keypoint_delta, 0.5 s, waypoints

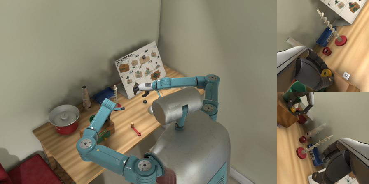R 28 1148 1299, -31 90 30, -93 -36 11, 39, tips 15 20 124, 21 74 126, 4 73 125. L -177 1178 1116, 0 100 0, 39 0 -92, 23, tips 20 -27 124, 21 -67 125, 3 -64 125. Base. Camera 1290, 1 66 76, 100 -2 0

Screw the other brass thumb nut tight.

R500500500504502500496498500t500500500i500500500m500500500 L500500500506500494492500505t496504500i500498500m501494501 B500500500
